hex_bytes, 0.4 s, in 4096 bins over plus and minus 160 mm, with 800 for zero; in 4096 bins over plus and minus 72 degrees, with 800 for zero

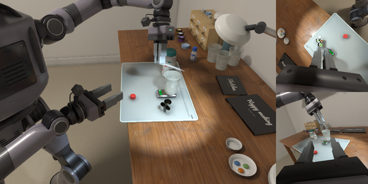R -80 457 608, 73 -1 68, 68 1 -73, 52. L 83 417 756, -2 90 -44, -59 34 73, 12. Camera 606, 0 60 80, 100 0 0

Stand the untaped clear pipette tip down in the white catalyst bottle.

8007FE8018008008007386AE88C5B49339495FFE06
